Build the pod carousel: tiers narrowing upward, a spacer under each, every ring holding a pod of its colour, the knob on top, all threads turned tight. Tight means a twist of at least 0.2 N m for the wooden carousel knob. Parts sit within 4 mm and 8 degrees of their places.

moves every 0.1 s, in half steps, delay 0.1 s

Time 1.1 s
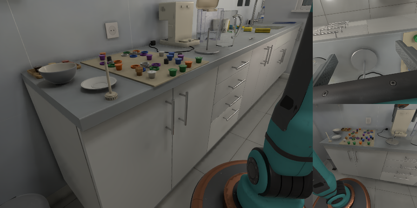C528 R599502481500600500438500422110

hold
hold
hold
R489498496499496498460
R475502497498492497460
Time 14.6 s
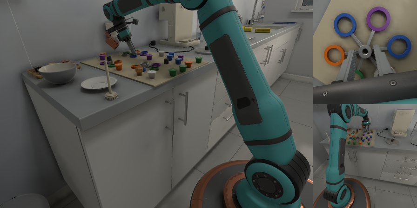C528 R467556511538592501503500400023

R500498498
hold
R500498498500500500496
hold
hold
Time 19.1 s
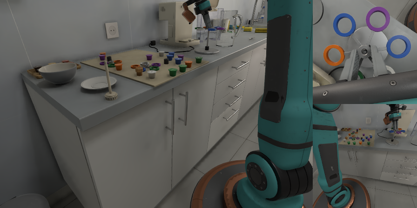C528 R572528516539592501503500400024

R500558496
R500576498
R502582498
R502580498
R502572498
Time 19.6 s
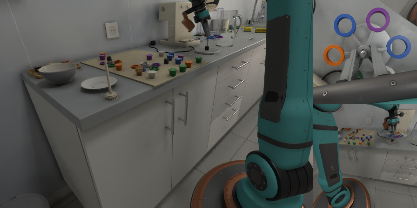C528 R572540516539592501503500400024

R502554498
R500536498500500500511
R500518498
hold
hold
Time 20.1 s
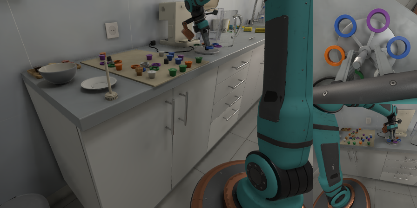C528 R572549516539592501503500400035

R500498496
hold
hold
hold
R500488498
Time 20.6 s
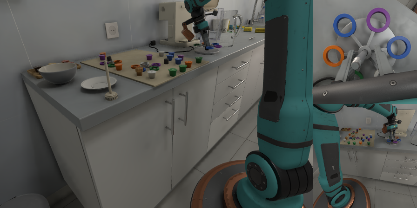C528 R572550516539592501503500400034

R498474498502502502500
R490454494502504502500
R476438487502510506500
R447440473500524510500
R413450457502538518510
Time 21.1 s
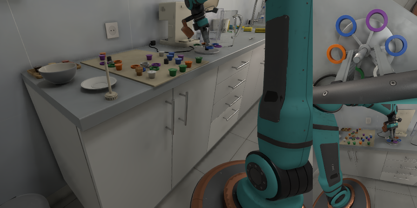C528 R571544516537593500501500400035

R381470435502552524500
R361486420506562528500
R349500409508568529500
R347510404511572530500
R347516403514572531500
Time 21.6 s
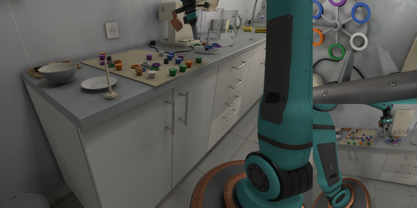C528 R548540504522597493466501406045

R355522404516570528500
R369526415516562526500
R391526428513552520500
R421526447509538515500
R448522463506526510500
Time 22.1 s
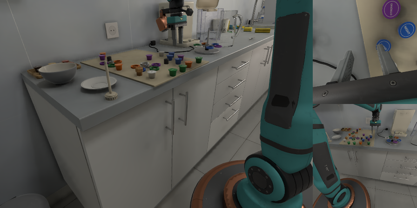C528 R523544488504600498431501427045

R470516479
hold
hold
R500498497501500501500
hold
